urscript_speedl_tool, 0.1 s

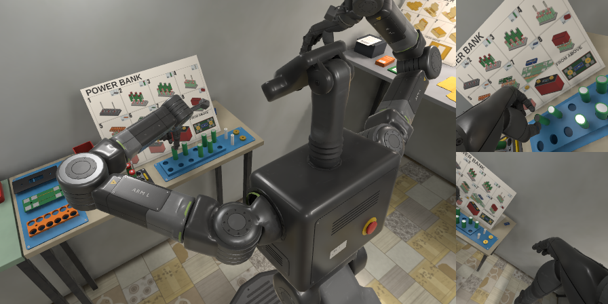R 263 422 880, 0 100 0, -56 0 83, 96, tips 15 -12 123, 21 106 124, 4 106 125, -13 107 122, -28 104 102. L -199 675 785, 0 100 0, 59 0 -81, 12, tips 15 -28 124, 15 -66 126, 7 -43 73, -10 -40 65, -21 -39 59. Base. Camera 761, -1 67 74, 100 2 0

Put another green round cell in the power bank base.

speedl(in_tool([0.003, 0.000, -0.001, 0.00, 0.00, 0.00]), a=5) # right
rq_move(0) # right
set_thumb([0.000, 0.000, 0.000]) # right
set_index([0.000, 0.000, 0.000]) # right
set_middle([0.000, 0.000, 0.000]) # right
set_ring([0.000, 0.000, 0.000]) # right
set_little([0.000, 0.000, 0.000]) # right
speedl(in_tool([-0.011, -0.001, 0.028, -0.03, -0.05, 0.03]), a=5) # left
rq_move(222) # left
set_thumb([0.000, 0.000, 0.000]) # left
set_index([0.000, 0.000, 0.000]) # left
set_middle([0.000, 0.000, 0.000]) # left
set_ring([0.000, 0.000, 0.000]) # left
set_little([0.000, 0.000, 0.000]) # left
set_base([0.000, 0.000, 0.00])
